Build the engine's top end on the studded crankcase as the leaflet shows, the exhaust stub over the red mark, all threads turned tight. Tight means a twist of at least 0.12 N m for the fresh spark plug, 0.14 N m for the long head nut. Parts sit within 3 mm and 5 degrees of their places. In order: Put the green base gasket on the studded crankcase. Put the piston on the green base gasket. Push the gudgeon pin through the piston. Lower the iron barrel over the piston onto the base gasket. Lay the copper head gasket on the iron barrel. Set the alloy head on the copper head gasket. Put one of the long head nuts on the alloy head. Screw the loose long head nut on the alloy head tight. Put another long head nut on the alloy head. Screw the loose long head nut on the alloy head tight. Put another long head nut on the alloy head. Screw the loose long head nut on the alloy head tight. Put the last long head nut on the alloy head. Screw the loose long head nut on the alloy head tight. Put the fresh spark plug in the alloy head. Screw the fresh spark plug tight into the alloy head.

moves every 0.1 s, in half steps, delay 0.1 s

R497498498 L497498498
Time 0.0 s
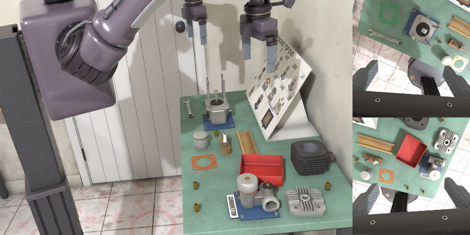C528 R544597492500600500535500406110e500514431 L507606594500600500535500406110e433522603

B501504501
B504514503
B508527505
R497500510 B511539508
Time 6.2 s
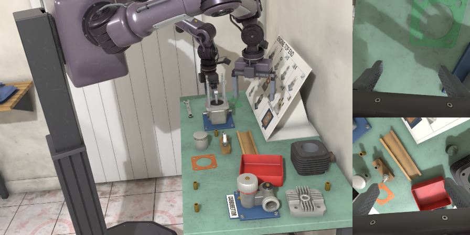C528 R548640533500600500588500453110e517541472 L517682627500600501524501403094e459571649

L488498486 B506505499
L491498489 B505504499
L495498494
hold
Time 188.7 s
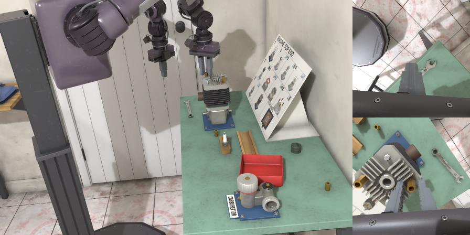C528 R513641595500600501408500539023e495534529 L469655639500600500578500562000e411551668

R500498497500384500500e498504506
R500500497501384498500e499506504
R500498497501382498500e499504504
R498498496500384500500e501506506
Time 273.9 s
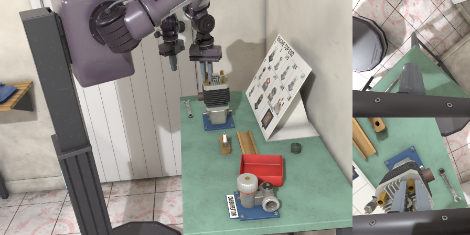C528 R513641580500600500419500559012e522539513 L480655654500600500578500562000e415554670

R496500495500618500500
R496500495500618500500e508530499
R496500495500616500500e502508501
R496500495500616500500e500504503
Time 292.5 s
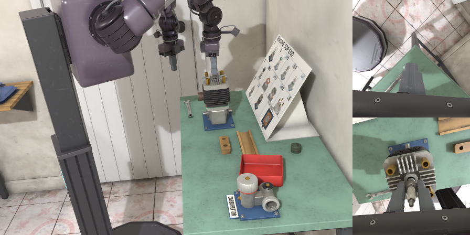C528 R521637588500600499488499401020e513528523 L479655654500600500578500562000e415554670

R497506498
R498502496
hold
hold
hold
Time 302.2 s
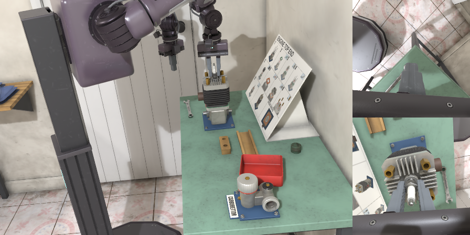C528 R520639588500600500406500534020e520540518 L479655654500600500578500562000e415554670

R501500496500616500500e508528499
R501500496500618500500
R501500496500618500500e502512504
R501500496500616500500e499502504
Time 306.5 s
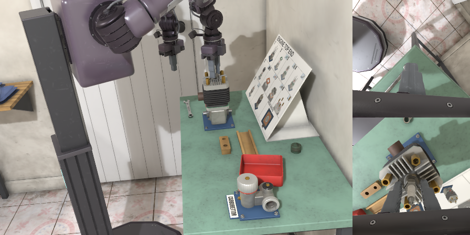C528 R521640587500600500531500595031e515530522 L479655654500600500578500562000e415554670

R500498497500382500500
R498500496500382500500e487490511
R500498497500384500500e498502503
R500498497502384501500e503506502
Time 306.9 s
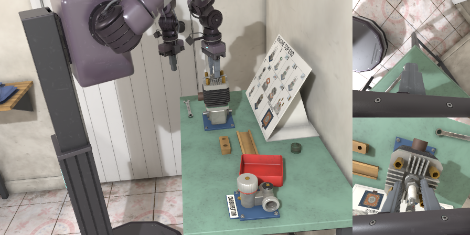C528 R521640587500600499445501584031e512526524 L479655654500600500578500562000e415554670

R500498497502384501500e503504502
R498500496500384500500e499504504
R498500496500384500500e497502508
R497498498500382500500e498502506
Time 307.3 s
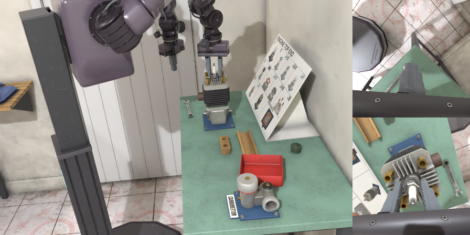C528 R521640587500600500401500511031e511526524 L480655654500600500578500562000e415554670

R500498497500382500500e502504501
R500500497500384500500e500504503
R500498497500386500500e498502506
R498498496500396500500e504508501
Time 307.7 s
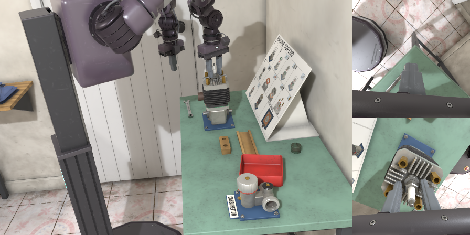C528 R521640587500600500429500430031e511526524 L479655654500600500578500562000e415554670

R498498496500410500500e508512499
R500500497500434500500
R498498499500456500500
R498498499500478500500
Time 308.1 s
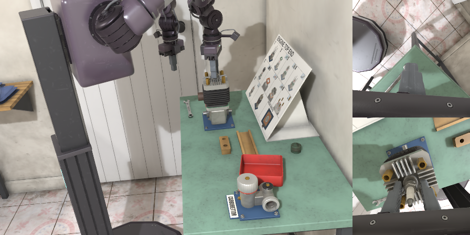C528 R521640587500600500481500402031e512526524 L480655654500600500578500562000e415554670

hold
hold
R498498496502500501500
hold
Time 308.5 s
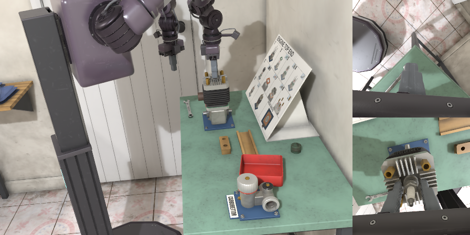C528 R521640587500600500487500401031e511526524 L479655654500600500578500562000e415554670

R500498497500500500500
hold
R498500496500500500469
R498500496500502500500
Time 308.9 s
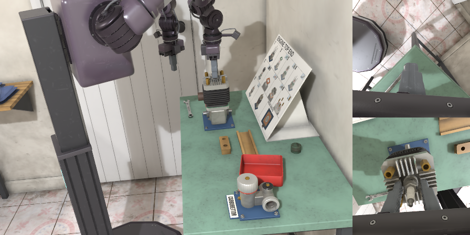C528 R521640587500600500487500401031e511526524 L479655654500600500578500562000e415554670

R498498496500504500500
R500498497500508500500
R499498494500516500500
R498498496500536500500
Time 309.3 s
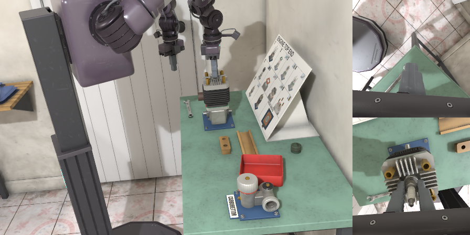C528 R521640588500600500482500402020e512527524 L479655654500600500578500562000e415554670

R498498496500558500500
R498500496500584500500
R498500496500606500500
R498498496500614500500
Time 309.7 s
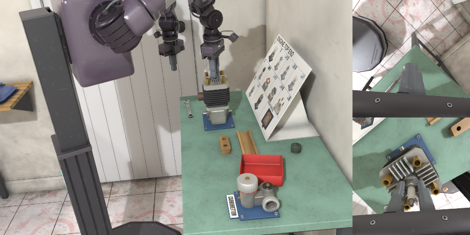C528 R521640588500600500428500431020e516532521 L479655654500600500578500562000e415554670

R500498497500616500500
R500498497500618500500
R500498497500618500500
R500498497500616500500
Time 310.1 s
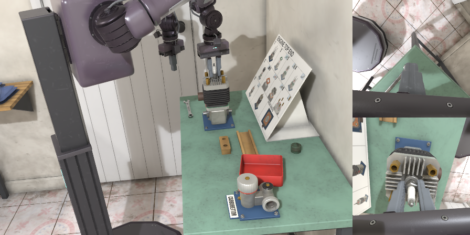C528 R521640587500600500400500502020e520539519 L479655654500600500578500562000e415554670

R501498498500616500500e508528499
R502498497500618500500
R502498497500618500500e504518501
R502498497498616499500e501508506
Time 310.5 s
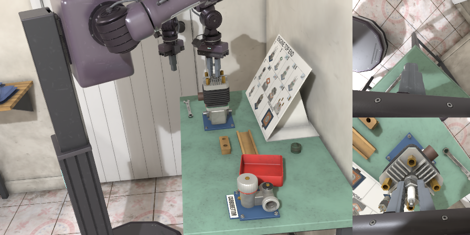C528 R520640588499600500438500579020e522545517 L479655654500600500578500562000e415554670

R502498497498616499500e498500506
R504498495498618499500e498502506
R504498495498618499500e497500508
R504500495498618499500e497498508
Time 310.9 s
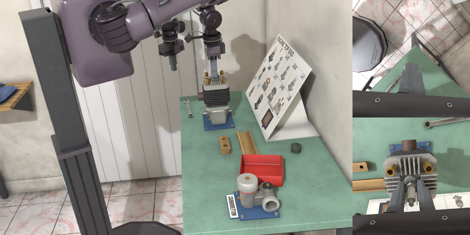C528 R520640588499600500522500597020e522545517 L479655654500600500578500562000e415554670

R502500494498618499500e497498508
R503500492498616499500e497498508
R503500492498616499500e499502504
R503498492498618499500e498500506
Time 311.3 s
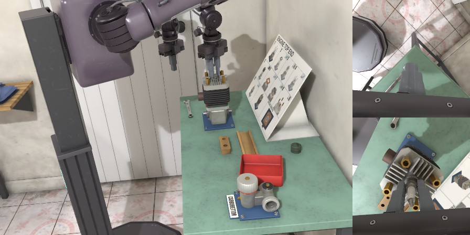C528 R520640588500600500590500544020e522545517 L479655654500600500578500562000e415554670

R501498491498616499500e498502506
R500498493498604499500e496498509
R500498493500590500500
R500498493500566500500e500508507
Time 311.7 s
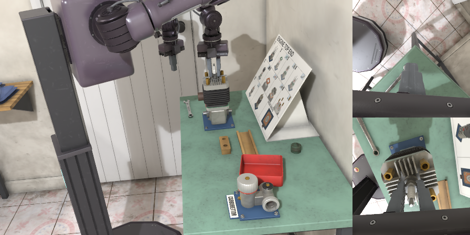C528 R521640588500600500593500464020e523546517 L480655654500600500578500562000e415554670

R500498493497544500500
R500498493499522502500
hold
R500498493498500499500
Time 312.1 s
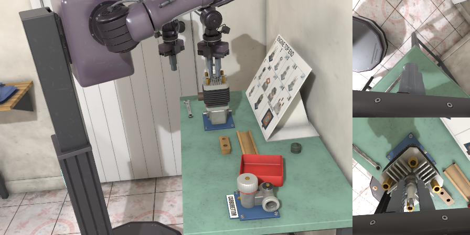C528 R521640588500600500579501439020e523547517 L479655654500600500578500562000e415554670

hold
hold
R498498496500500500500
hold
hold
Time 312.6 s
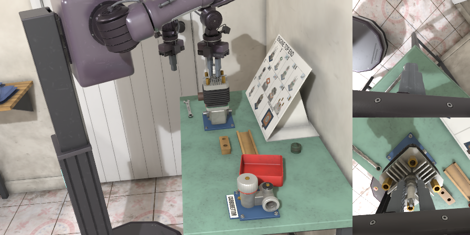C528 R521640588500600500579500438020e523547517 L479655654500600500578500562000e415554670

hold
R498498496500500500500
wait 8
R499498494500496500511
R500498493500492500500
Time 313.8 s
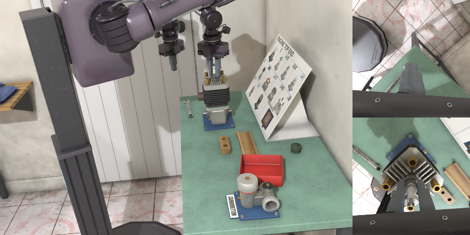C528 R521640588500600500579500439020e523547517 L480655654500600500578500562000e415554670

R500498493498490499500
R499498494500484500500
R498500496500466500500
R500500497500444500500
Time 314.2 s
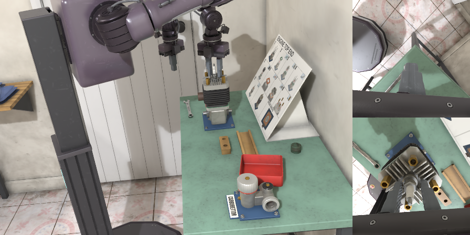C528 R521640587500600500586500448031e523546517 L479655654500600500578500562000e415554670

R498498499500416500500e491478509
R497498498500394500500
R497498498500384500500e486470512
R500498497500382500500
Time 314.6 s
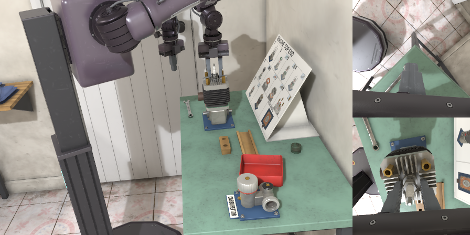C528 R521640587500600499599500514031e520540519 L479655654500600500578500562000e415554670

R500498497500384500500e483468513
R498498496502384501500
R500498497502384501500
R500498497500382500500e477468518
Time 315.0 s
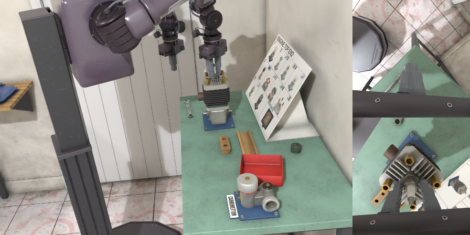C528 R521640587500600500552500586031e517533521 L479655654500600500578500562000e415554670

R497498498500382500500
R497498498500384500500
R500500497500384500500
R500500497502384501500e492494507
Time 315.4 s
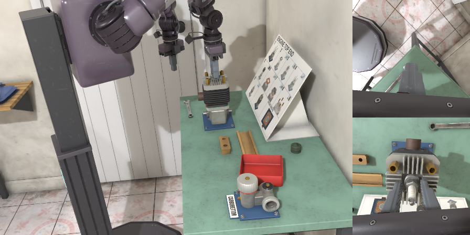C528 R521640587500600499466501594031e511527525 L479655654500600500578500562000e415554670

R500498497502384501500e504506498
R499498494500384500500e502504501
R499498494500384500500e499500504
R497498498502382501500e502504504
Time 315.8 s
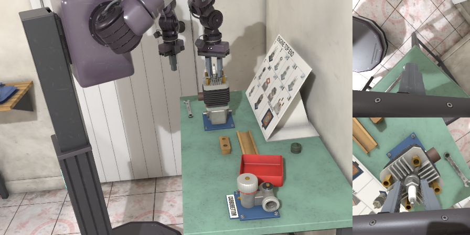C528 R521640587500600499406500533031e512526524 L480655654500600500578500562000e415554670

R498500499502382501500e499504504
R500500497500384500500e498502506
R500498497500384500500e498502506
R497498498500384500500e503506502
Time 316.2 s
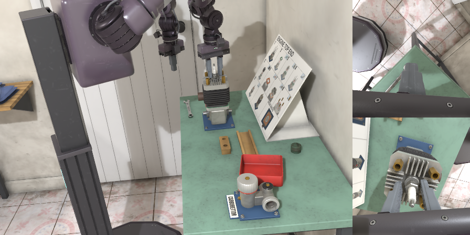C528 R521640587500600499415500447031e511526525 L479655654500600500578500562000e415554670

R498498496500396500500e507512498
R500498497500410500500
R500500497502434501500
R498498496500456500500
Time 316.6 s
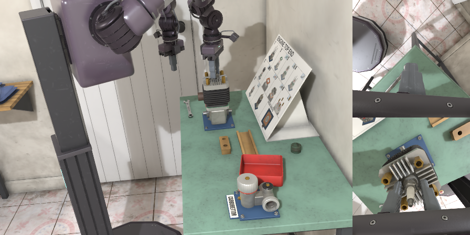C528 R521640588500600500473500404031e511526525 L480655654500600500578500562000e415554670

R497498498500478500500
hold
R500500497
hold
